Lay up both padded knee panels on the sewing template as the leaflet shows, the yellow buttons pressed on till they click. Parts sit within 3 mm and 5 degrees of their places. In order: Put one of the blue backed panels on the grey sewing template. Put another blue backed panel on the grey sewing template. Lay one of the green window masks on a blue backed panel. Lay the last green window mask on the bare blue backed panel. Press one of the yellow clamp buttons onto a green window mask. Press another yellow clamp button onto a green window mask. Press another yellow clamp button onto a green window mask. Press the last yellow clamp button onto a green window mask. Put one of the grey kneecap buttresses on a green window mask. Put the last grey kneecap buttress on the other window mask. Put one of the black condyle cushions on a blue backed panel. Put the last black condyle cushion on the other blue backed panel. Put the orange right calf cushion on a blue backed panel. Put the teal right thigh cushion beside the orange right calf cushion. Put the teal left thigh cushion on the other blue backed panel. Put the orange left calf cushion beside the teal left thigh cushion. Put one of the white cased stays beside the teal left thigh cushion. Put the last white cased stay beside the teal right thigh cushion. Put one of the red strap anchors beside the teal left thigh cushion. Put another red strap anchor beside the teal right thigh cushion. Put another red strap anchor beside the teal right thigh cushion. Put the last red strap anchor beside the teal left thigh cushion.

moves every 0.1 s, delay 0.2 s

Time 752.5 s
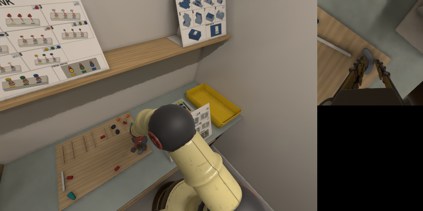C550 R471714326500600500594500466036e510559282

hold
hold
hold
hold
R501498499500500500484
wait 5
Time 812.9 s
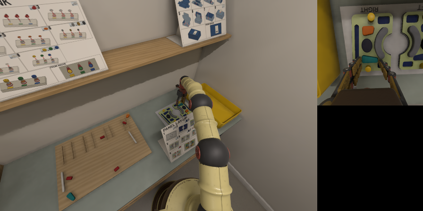C550 R554714437500600500416499445058e553606338

R500484498
R495481493500499500500
R487481485500497500500
R476481476500496500500
R467484466500494500500
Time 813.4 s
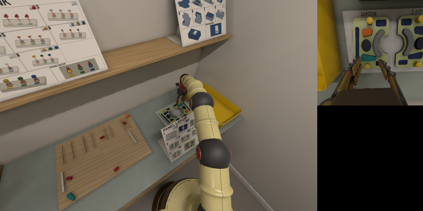C550 R552707435500600500417499444058e552602337

R461486460500492500500
R457488456500490500500
R455489455499489500500
R454491454499488500500
R454493453499488501500
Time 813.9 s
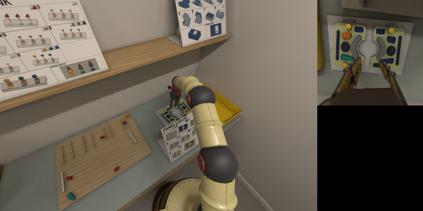C550 R531701415500600501427501432058e541579323

R454493453499487501500
R455493453499487501500
R454494454499487500500
R454495454499486500500
R454496454499486500500
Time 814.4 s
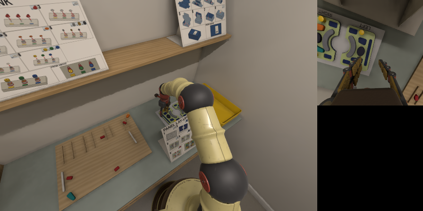C550 R507698391500600501444501417058e530566309

R454496454499485501500
R454496453499485501500
R454496454499485501500
R454496454499484501500
R454497454499484501500
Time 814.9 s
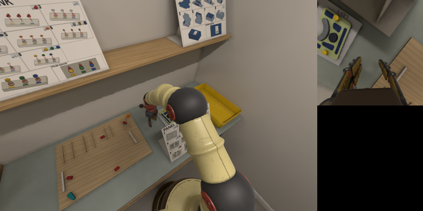C550 R485697369500600501465501406058e522561299

R454498454499484500500
R454498454499483500500
R454498454500483501500
R454498454500483501500
R454498454499483501500
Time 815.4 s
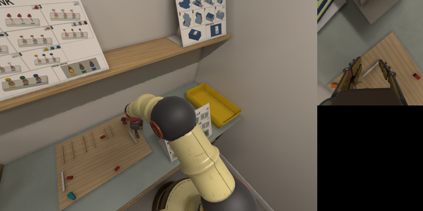C550 R462697346501600500495500400058e511557287

R454499454499483501500
R454500455499483501500
R454500455499483501500
R453500455499483501500
R453500454499483501500
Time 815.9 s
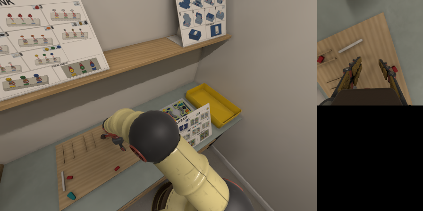C550 R438697323500600501525501403058e500557276

R453501454499484501500
R453501454500484501500
R454502454500484500500
R454502454499484500500
R456503457499486501500
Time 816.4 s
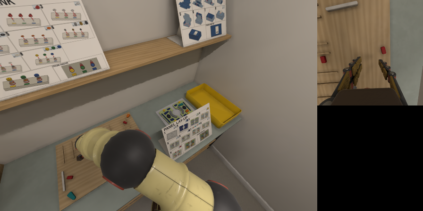C550 R412698297501600501555500417058e485562264

R471502471499491501500
hold
R499497499
hold
R501498500500500501500
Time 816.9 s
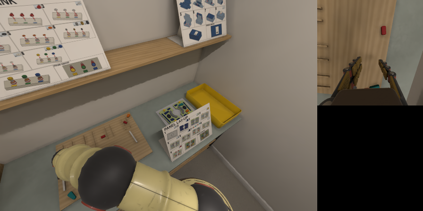C550 R400700285501600500566500425058e479566259

hold
hold
R500498500
R501498502 B500500502
R503498504500501500500 B500500504
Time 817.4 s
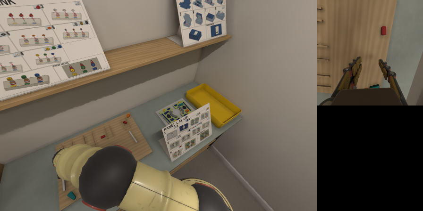C550 R400700285500600500566500425058e479566259

R504498505500502500500 B500500507
R505498508500502500500 B500500509
R505498510500502500500 B500500511
R506499513500503500500 B500500513
R507499515501503500500 B500500515
